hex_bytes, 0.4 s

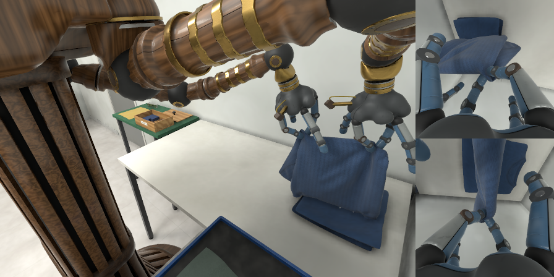R 465 344 530, 23 97 4, 95 -24 18, 1, tips 0 -5 179, 115 0 177, -4 15 179, -115 0 177. L 318 344 649, 41 91 1, -91 41 -3, 3, tips 0 20 178, 115 0 177, 1 -3 176, -116 0 178. Base. Camera 694, -4 47 88, 100 8 0

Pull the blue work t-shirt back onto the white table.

99483555D87285F636FFF8008008008008008007FF80D8048008008007C685F4F77DE786622FFF8007AF7CF80080080080286A7AC7FE8007F1800800800
